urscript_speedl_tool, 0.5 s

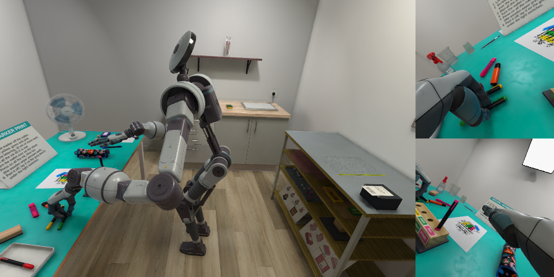R -657 707 1232, -40 89 -23, -81 -46 -37, 36, tips 73 128 92, 38 178 119, 6 189 126. L -671 789 750, 0 100 -1, 97 0 24, 7, tips 21 -43 153, 34 -71 154, 9 -72 154. Base. Camera 810, 2 42 91, 100 -5 0

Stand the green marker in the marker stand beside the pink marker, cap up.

speedl(in_tool([0.000, 0.000, 0.000, 0.00, 0.00, 0.00]), a=5) # right
rq_move(179) # right
set_thumb([0.000, 0.000, 0.000]) # right
set_index([0.000, 0.000, 0.000]) # right
set_middle([0.000, 0.000, 0.000]) # right
speedl(in_tool([0.001, 0.000, -0.027, 0.00, 0.00, 0.00]), a=5) # left
rq_move(255) # left
set_thumb([0.000, 0.000, 0.000]) # left
set_index([0.000, 0.000, 0.000]) # left
set_middle([0.000, 0.000, 0.000]) # left
set_base([0.000, 0.000, 0.000])
